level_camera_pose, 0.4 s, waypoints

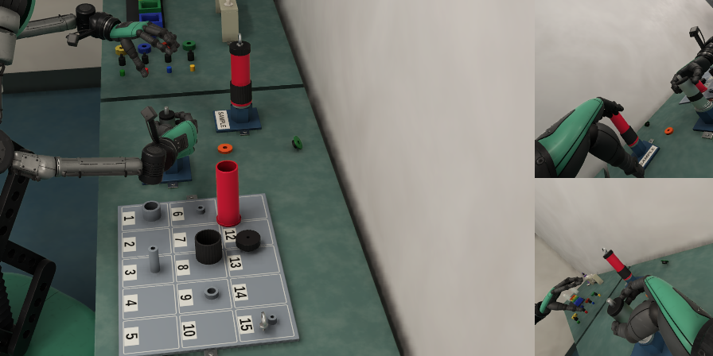R -228 1055 1723, -42 24 88, 90 -1 43, 36, tips 15 20 125, 24 71 126, 6 71 125, -10 43 56, -22 41 51. L -277 1025 1959, 64 70 -31, -63 71 31, 96, tips 15 12 123, 21 -106 124, 4 -106 125, -12 -107 122, -28 -104 102. Base. Camera 1184, 0 58 82, 100 0 0
R443764681458524588590499543036t500500500i500500500m500500500r500500500l500500500 L431756740564570469437571531096t500500500i500500500m500500500r500500500l500500500 B500500500

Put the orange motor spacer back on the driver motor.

R443764681458523588590500543055t500491500i500510500m500510500r500499507l501498505
